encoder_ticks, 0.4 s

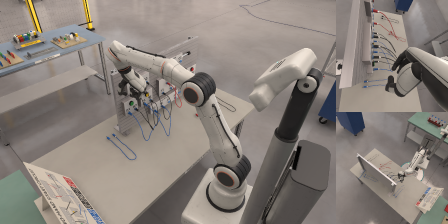R joints 6 26 67 -53 110 96, 683 -132 357, 37 15 -92, -63 -68 -37, 10, tips 25 44 155, 25 90 157, 9 61 105, -14 57 94, -30 55 85. Torso joints 531. Base. Camera -31 654 1093, 40 -67 -63, -85 -52 1
2119,2339,2811,1445,3303,3140,10,25,44,155,25,90,157,9,61,105,-14,57,94,-30,55,85,531,0,0,2048

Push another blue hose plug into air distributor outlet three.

2000,2441,2814,1358,3281,3334,10,25,45,154,25,89,157,9,62,105,-14,57,94,-30,55,85,531,0,0,2048
